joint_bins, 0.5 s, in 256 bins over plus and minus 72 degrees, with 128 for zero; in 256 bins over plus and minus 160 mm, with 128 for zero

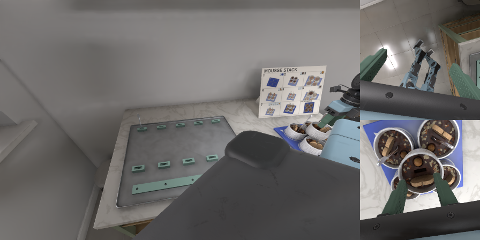R joints 99 118 -93 58 101 -82 -32, 43 -843 134, 0 -1 -100, -49 -87 0, 47. L joints 143 74 -86 129 121 -111 90, 303 332 335, -1 0 -100, 49 -87 -1, 110. Torso joints 456. Base. Head -39 42. Camera 148 -53 539, 57 -47 -67, -64 -77 0

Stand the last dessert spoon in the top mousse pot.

118 133 154 158 124 114 138 108 128 128 128 128 128 128 128 255 128 128 128 128 128 128
